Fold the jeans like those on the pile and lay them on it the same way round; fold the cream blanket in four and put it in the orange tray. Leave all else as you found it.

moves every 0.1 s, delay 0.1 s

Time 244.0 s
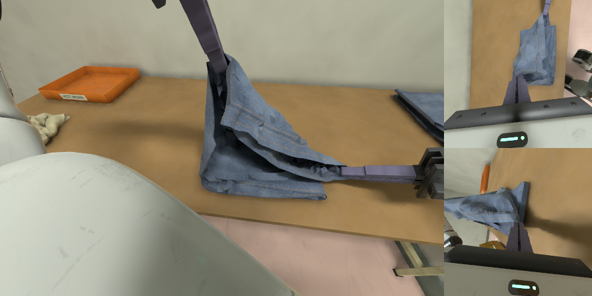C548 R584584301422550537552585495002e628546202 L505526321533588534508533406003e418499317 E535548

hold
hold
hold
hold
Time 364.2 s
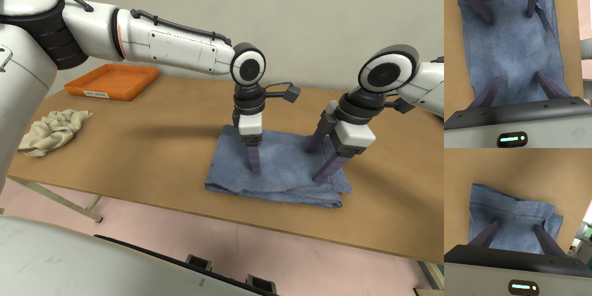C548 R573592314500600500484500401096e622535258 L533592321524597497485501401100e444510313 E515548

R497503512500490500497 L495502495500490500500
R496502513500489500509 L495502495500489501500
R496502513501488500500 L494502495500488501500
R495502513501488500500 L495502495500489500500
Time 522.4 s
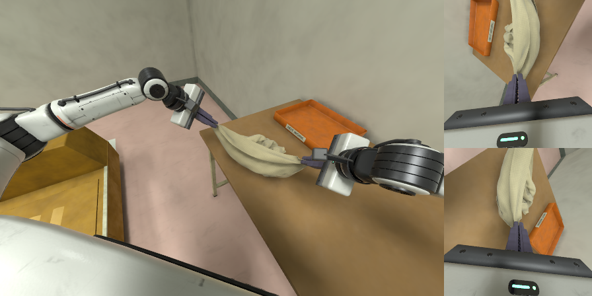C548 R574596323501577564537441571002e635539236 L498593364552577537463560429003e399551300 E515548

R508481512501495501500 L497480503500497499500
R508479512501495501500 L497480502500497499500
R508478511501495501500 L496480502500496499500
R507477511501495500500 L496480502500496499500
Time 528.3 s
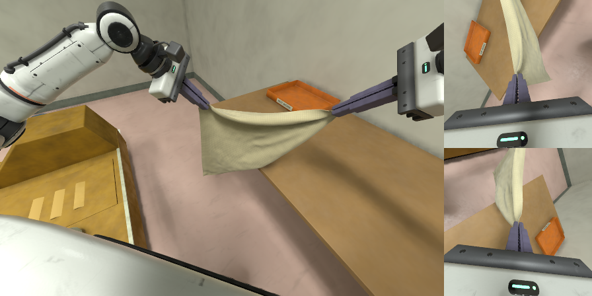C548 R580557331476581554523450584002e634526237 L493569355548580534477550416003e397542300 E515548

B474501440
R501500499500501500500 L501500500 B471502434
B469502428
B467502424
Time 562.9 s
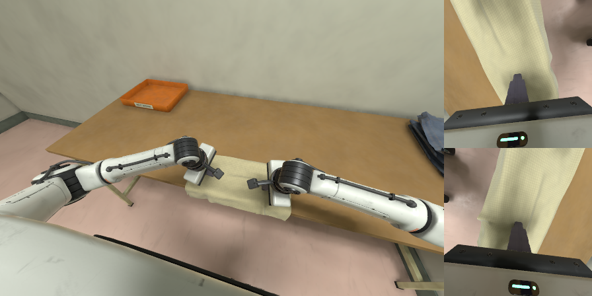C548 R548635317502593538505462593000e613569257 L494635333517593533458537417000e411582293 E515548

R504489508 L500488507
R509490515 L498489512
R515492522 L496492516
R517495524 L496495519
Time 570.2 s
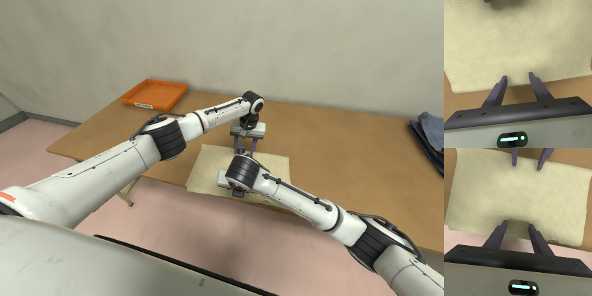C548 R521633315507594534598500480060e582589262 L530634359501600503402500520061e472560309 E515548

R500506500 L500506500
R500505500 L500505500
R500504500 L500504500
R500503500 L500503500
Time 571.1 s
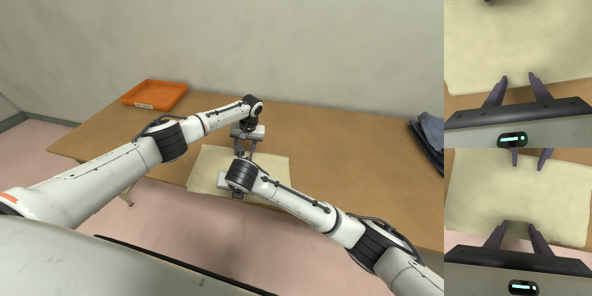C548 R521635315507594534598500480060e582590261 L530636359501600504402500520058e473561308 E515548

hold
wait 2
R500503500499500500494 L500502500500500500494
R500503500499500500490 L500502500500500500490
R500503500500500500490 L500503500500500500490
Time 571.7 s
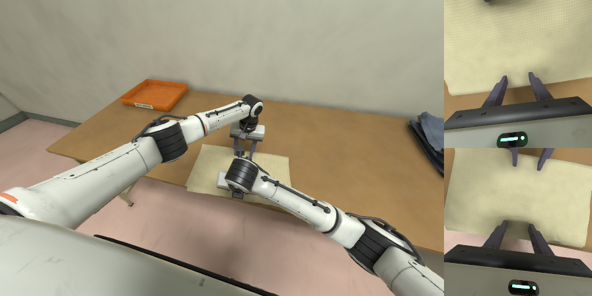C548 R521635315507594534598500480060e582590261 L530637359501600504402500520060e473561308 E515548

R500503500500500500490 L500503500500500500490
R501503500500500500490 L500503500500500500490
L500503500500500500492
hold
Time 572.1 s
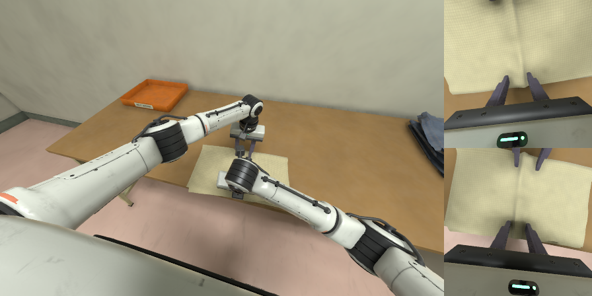C548 R521635315507594534598500480041e583590261 L530637359501600504402500520042e473561308 E515548

hold
hold
R501503500499500500494 L499503500499500500494
hold
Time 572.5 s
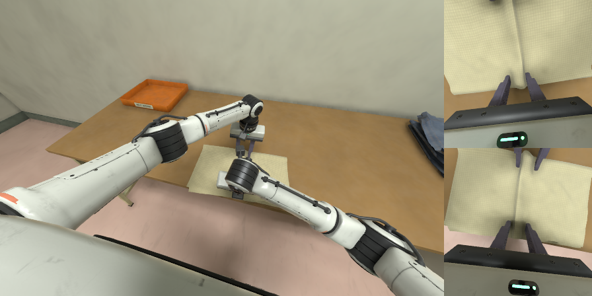C548 R521635315507594534598500480036e583590261 L530637359501600503402500520036e473561308 E515548

L500503500500500500500
hold
R500503500500500500494 L500503500500500500494
hold
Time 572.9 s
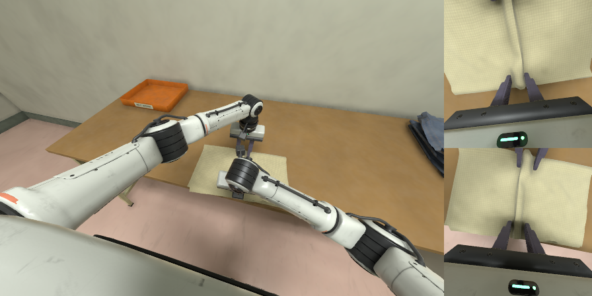C548 R521635315507594534598500480030e583590261 L530637359501600503402500520031e473561308 E515548

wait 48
R500503500499500500494 L500503500500500500493
hold
hold
L500503500500500500504
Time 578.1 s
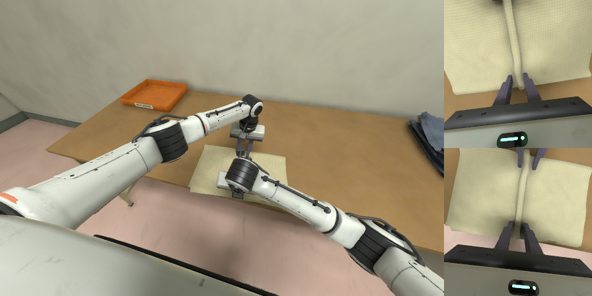C548 R521635315507594534598500480026e582590261 L530637359500600503402500520030e473561308 E515548

hold
hold
R501503500500500500493 L500503500500500500494
hold
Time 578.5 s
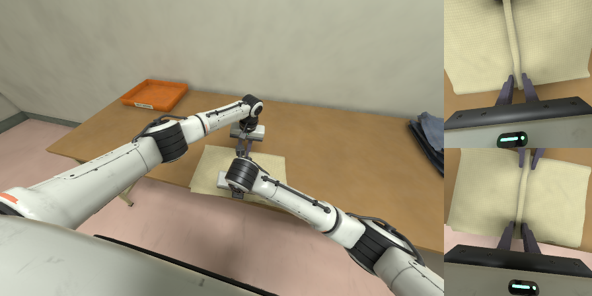C548 R521635315507594534598500480018e583590261 L530637359500600503402500520024e473561308 E515548

hold
hold
hold
hold
hold
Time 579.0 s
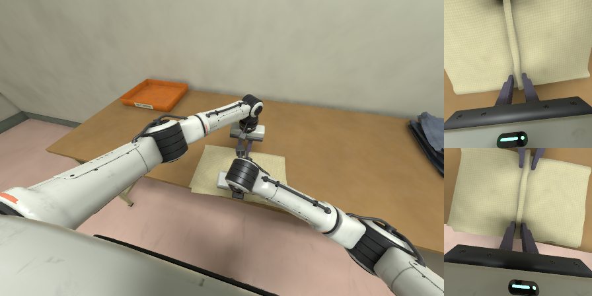C548 R521635315506594534598500480018e583590261 L530637359500600503402500520018e473561308 E515548

hold
R501503500499500500494 L500503500500500500494
hold
hold
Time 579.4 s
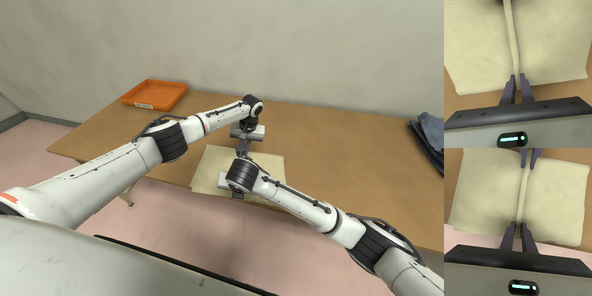C548 R521635315506594534598501480018e583590261 L530637359501600504402500520014e473561308 E515548

hold
hold
hold
R500503500500500499494 L500503500500500500494
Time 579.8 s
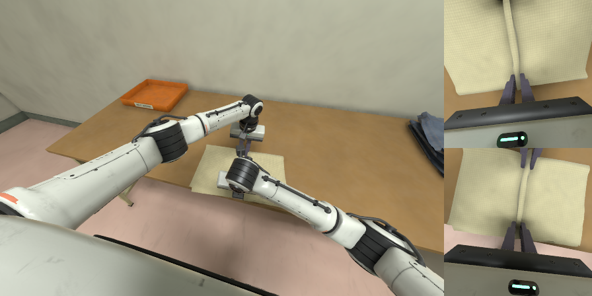C548 R521635315506594534598501480013e583590261 L530637359501600504402500520014e473561308 E515548

hold
hold
hold
hold
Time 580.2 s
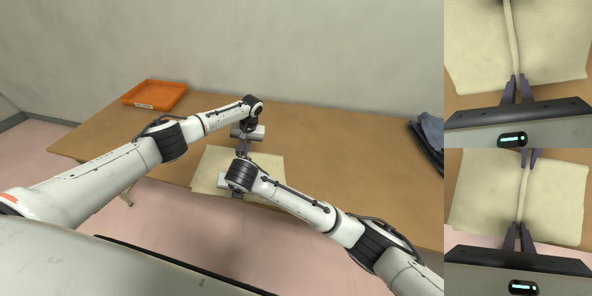C548 R521635316507594534598500480012e582590262 L530637359501600504402500520012e473561308 E515548

R500503500499500500504
R500503500499500500490 L500503500500500500494
hold
hold
hold
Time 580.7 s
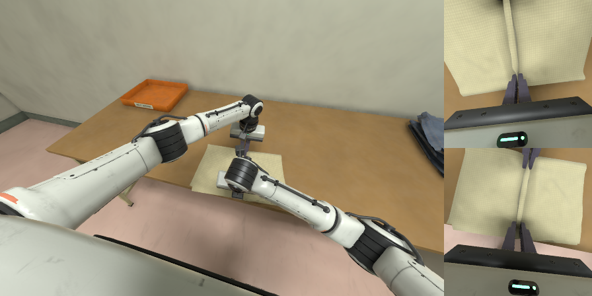C548 R521635316507594534598500480012e582590262 L530637359501600504402500520005e473561308 E515548

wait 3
R501501500 L500501501
R501498500 L500498501
R500495500 L500494501
R500491500 L500491501
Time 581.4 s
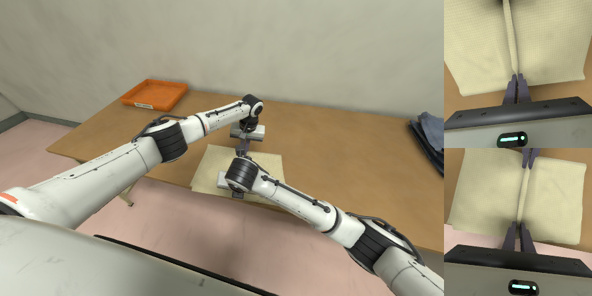C548 R521635315507594533598500480012e582589262 L530636359500600503402500520005e473561308 E515548

R500489500 L500490500
R499489500 L500489500
R499490500 L500489500
R500490500 L500489500
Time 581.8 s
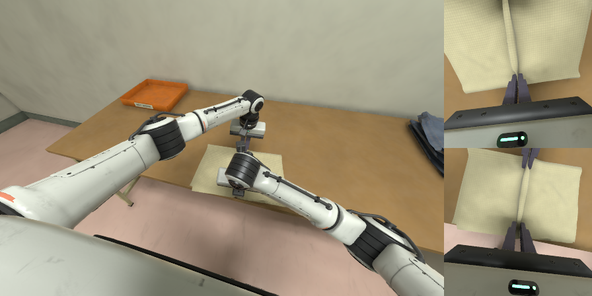C548 R521630315507594533598500480012e582588263 L530631359501600504402500520005e471559309 E515548

R500492500 L500492500
R500494500 L500494500
hold
R500499500 L500499500
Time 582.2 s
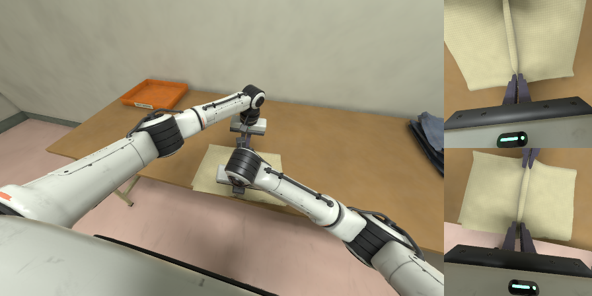C548 R521627315507594533598500480012e581587264 L530628359501600504402500520005e471558310 E515548

hold
hold
R499502500 L500503500
R499505501500500500510 L500506500
R499508501500500500508 L500508500
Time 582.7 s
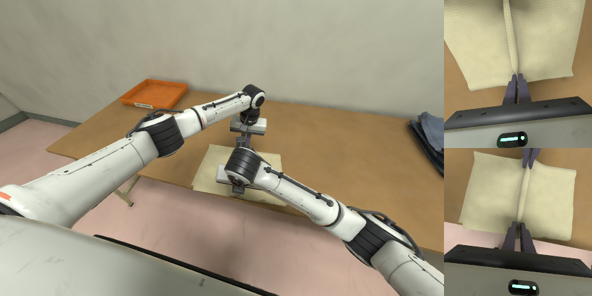C548 R521628315507594533598500480012e581587264 L530629359501600504402500520005e471559310 E515548

R499509500500500500521 L500509500
R500509500 L500510500
R501508500500501500519 L500509500
R501507499 L501508500
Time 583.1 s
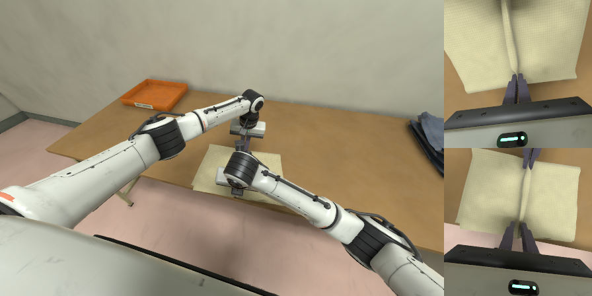C548 R521631315507594533598499480036e581589263 L530633359500600503402500520005e472560309 E515548

R502506499 L500507500
R503505500 L500505500
R502503500 L500503500
hold
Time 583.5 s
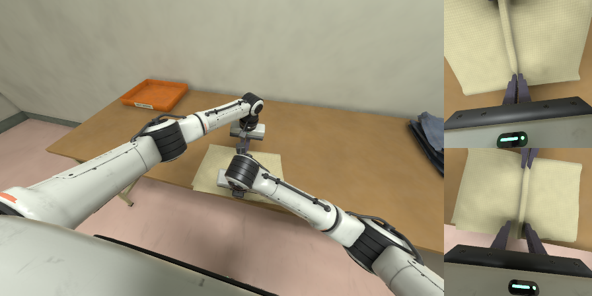C548 R521634315507594533598499479041e582589262 L530635359501600504402500520005e473561308 E515548

hold
R500500500
hold
R500500500501500500494
R501501499
R503503499
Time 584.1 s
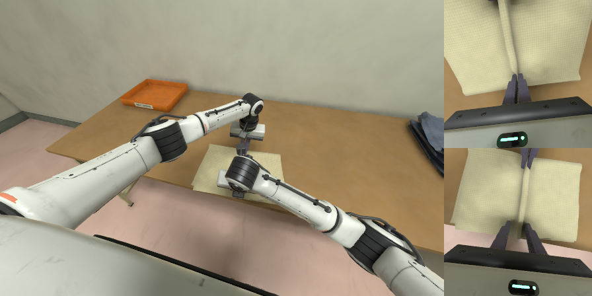C548 R522634315507594534598500479041e582590261 L530635359501600504402500520005e473561308 E515548

R503504500
R502505500
R501504499
R500503499
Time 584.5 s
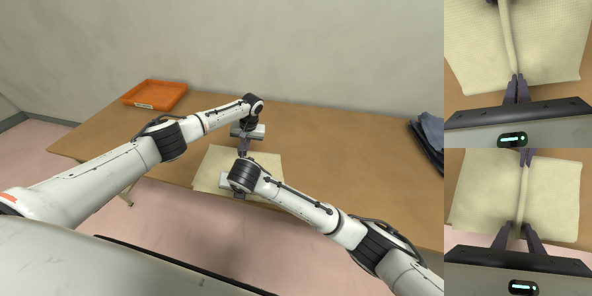C548 R522635315507594534598500480041e583590260 L530635359501600504402500520005e473561308 E515548

R500503500499500500500
R500503500499500500497
R500503500499500500493
hold
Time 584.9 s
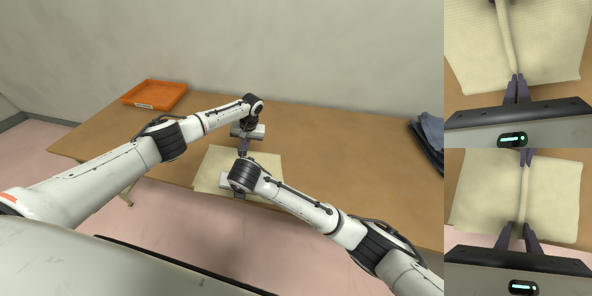C548 R522635315507594534598500480028e583590260 L530635359501600504402500520005e473561308 E515548

hold
R501503499500500500500
R501503499500500500494
hold
hold
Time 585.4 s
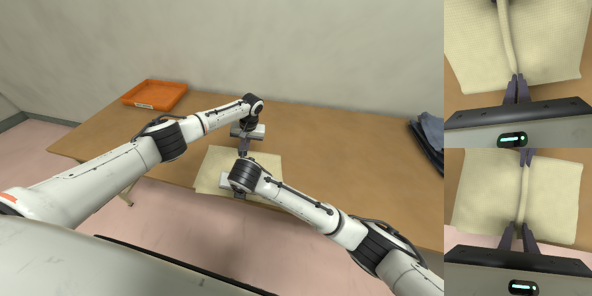C548 R522635315507594534598500480023e583590260 L530635359501600504402500520005e473561308 E515548

hold
R500503499499500500494
hold
hold
hold
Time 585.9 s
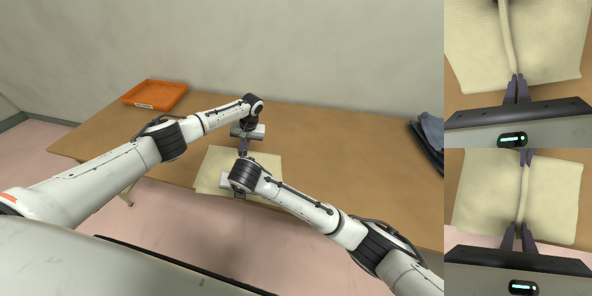C548 R522635315507594534598500480018e583590260 L530635359501600504402500520005e473561308 E515548

R500503499500500500494
hold
hold
hold
R501504499499500499494
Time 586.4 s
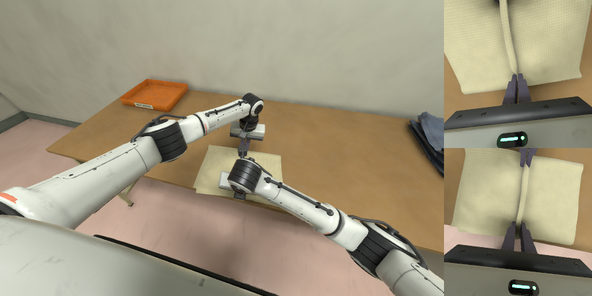C548 R522635315507594534598501480013e583590260 L530635359501600504402500520005e473561308 E515548

hold
hold
R501504499499500500500
hold
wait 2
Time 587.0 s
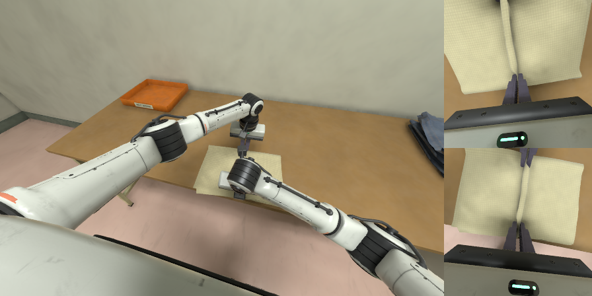C548 R522635315507594534598500480008e583590260 L530635359501600504402500520005e473561309 E515548

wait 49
R501501500
R500499500 L500499500
R500494500 L500495500
R500490500e501495505 L500491500
R500487500 L500487500
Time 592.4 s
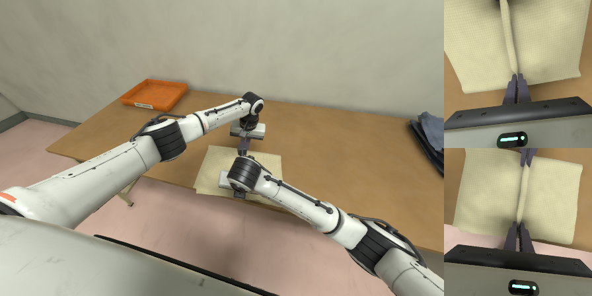C548 R522633315507594533598500480008e583589261 L530633359501600504402500520005e472560309 E515548

R500486500 L500483500
R500486500 L500482500
R500487500 L500484500
R500489500 L500487500e498491503
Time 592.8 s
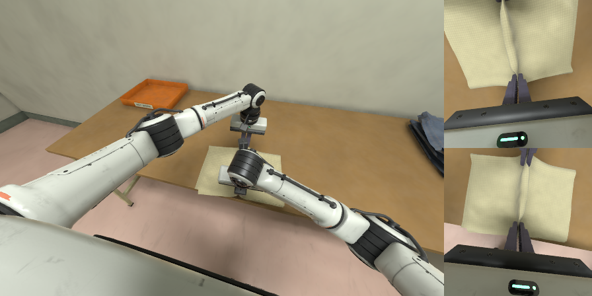C548 R522627315507594533598500480006e583587263 L530626359501600504402500520005e471558310 E515548

R500492500 L500490500
R500496500
L500499500
L500500500
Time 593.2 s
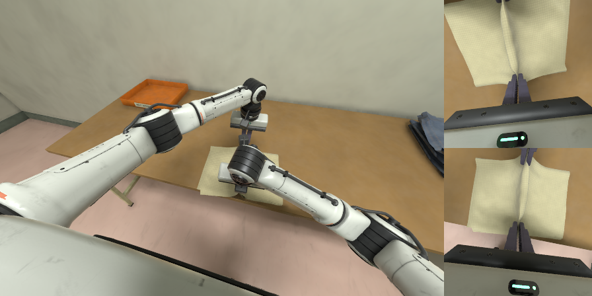C548 R522625315507594533598500480006e583587264 L530623359501600504402500520005e470556311 E515548

hold
R500499500 L500499500
R501495501500498500500 L500495501500498500500
R503490502500497500500 L499490503500497500500
R506485502500495500500e511487507 L499485504500495500500
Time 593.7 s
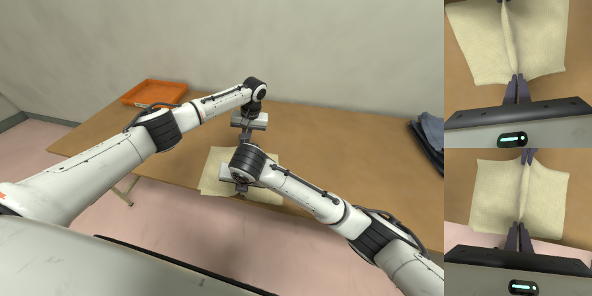C548 R523623315506594534598500482006e583586265 L530621360501600504402500518005e470555311 E515548

R507481503500494500500e517479511 L499481505500494500500
R508480504500493500500e518476511 L498480505500494500500
R508480504500493500500e517475509 L497480505500493500500
R508480504500494500500e517474508 L497480505500493500500
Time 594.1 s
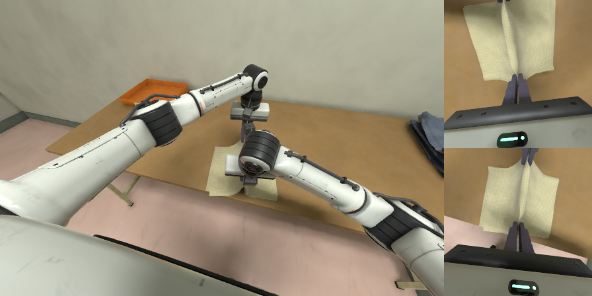C548 R526615317503594534600500491006e589578268 L529614362500600504401500510005e471551312 E515548

R509481505500493500500e517475506 L497480504500493500500
R510481505500491499500e518473505 L497481504500492499500
R511481506500490497500e516471505 L496481504500490497500
R512481507500490497500e515476502 L495481504500489496500
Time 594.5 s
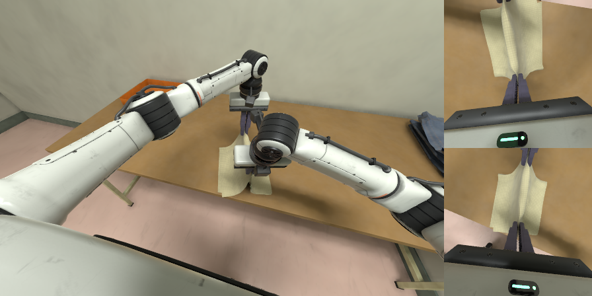C548 R530606319500594535600498505006e598564271 L528604364502600504400502496005e469546313 E515548

R513481507500489497500 L495481504501489497500
R513481507500489497500 L495481504501489497500
R513482508501489496500 L494482504500489497500
R512483508501489496500 L493483504500489497500
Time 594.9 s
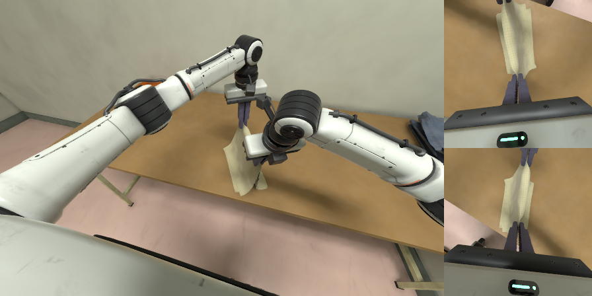C548 R536597322499593536597493521006e603557271 L525596366506600506403507479005e465544315 E515548

R512484508501489496500 L495484504501489497500
R512485508501490496500 L495485503501489496500
R511486508501490496500 L495487502501490496500
R510487508503490496500 L495489502502490496500
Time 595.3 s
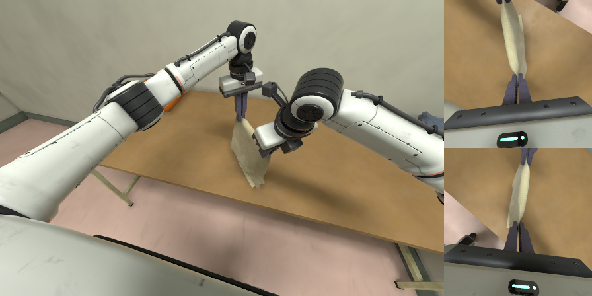C548 R541591326499593537592487537006e606552270 L523589367511599509408513463005e460544316 E515548

R510489508504490495500 L496489501504490495500
R510489509504490494500 L495488501504490494500
R509489509504490494500 L494489500504490494500
R509489509505490494500 L495490500504490494500
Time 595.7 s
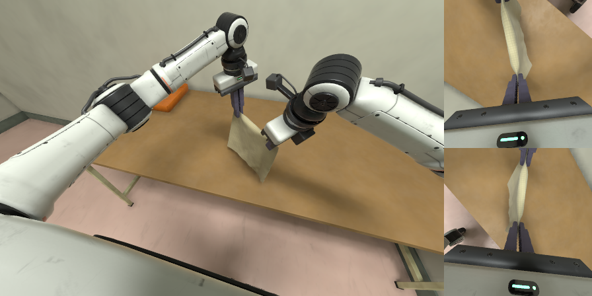C548 R545586330500591542584477549006e609549269 L521584367517597517416523451005e452546317 E515548

R509490509505490494500 L496491499504490494500
R508491509504490494500 L495490498504490494500
R508491509504490494500 L495492498503490495500e483503499
R507492509504490494500 L495493498503490495500
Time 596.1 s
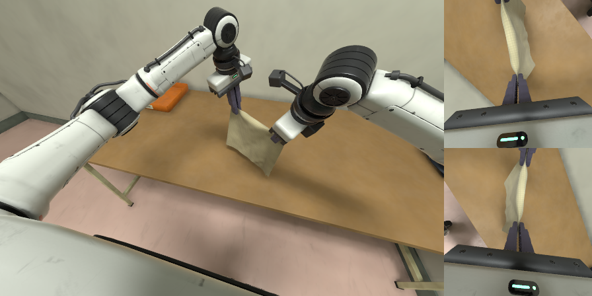C548 R549582334501588548573466560006e611546267 L519581367522594526427534441005e444548316 E515548

R507493508504490495500 L496493497504490494500
R507494508505491495500 L496494497505490494500
R505494508506491495500 L496495498505491495500
R505494508507491495500 L496494498506491495500
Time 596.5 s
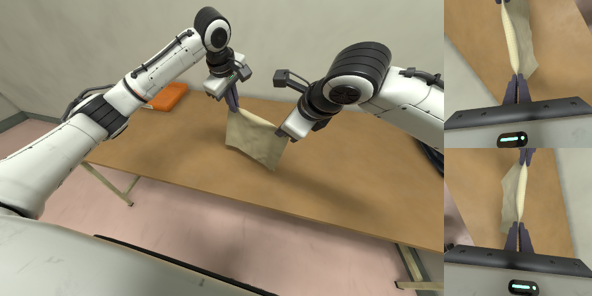C548 R551579337501585553562458566006e613545266 L517578366525590535438543434005e439550316 E515548

R505494508507491495500 L497495497506491496500
R504495508507491495500e507504493 L496496496507491496500
R504496508507491496500 L496496496507491496500
R503496508507491496500 L496496495507491495500
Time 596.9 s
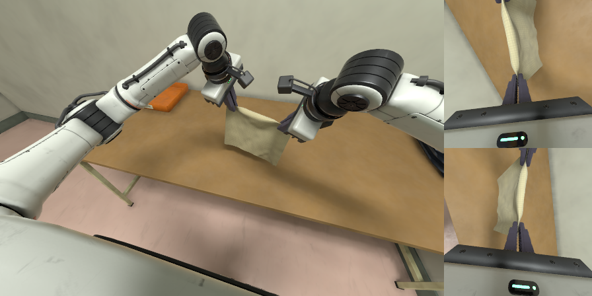C548 R554577341498578563548445569006e617545262 L515576364525583549453555431005e434554314 E515548

R504496507507491496500 L497496495507492496500
R503497506507492496500 L497497495506492496500
R502498506507493496500 L497498495505493497500
R501498505505494497500 L497499496504494498500
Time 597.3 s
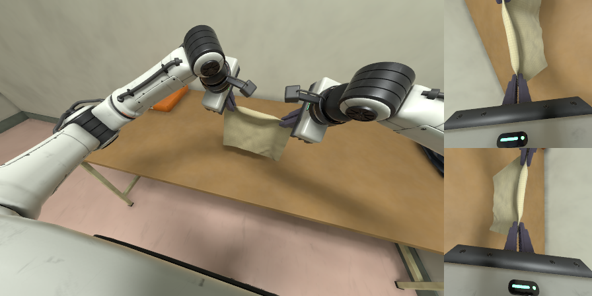C548 R555575344495571570535436568006e620546258 L514574362524577560465564432005e431557313 E515548

R501498503503496498500 L498499497503496498500
L499499498502498499500
R500500500
hold
